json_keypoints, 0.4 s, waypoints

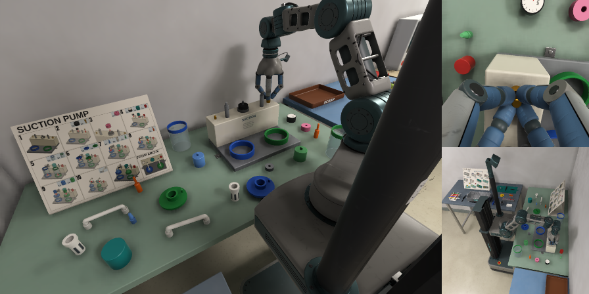R 573 -161 165, 0 0 -100, -78 62 0, 8, tips 0 -13 157, 15 0 158, 0 14 158, -12 0 158. Base. Camera -130 376 534, 75 -30 -59, -43 -90 -9
{"arm": {"points": [573.2, -161.1, 284.8, 583.8, -170.0, 164.7, 561.9, -152.5, 164.8], "thumb": [0.0, -13.4, 156.8], "index": [15.1, 0.0, 158.3], "middle": [0.0, 13.6, 158.2], "ring": [-12.1, 0.0, 158.3]}, "base": [0.0, 0.0, 0.000]}

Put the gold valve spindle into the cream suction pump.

{"arm": {"points": [572.5, -162.8, 299.0, 598.6, -184.0, 178.9, 545.9, -141.9, 179.0], "thumb": [0.0, -35.3, 157.2], "index": [36.6, 0.0, 157.4], "middle": [0.0, 36.7, 157.3], "ring": [-35.8, 0.0, 157.3]}}
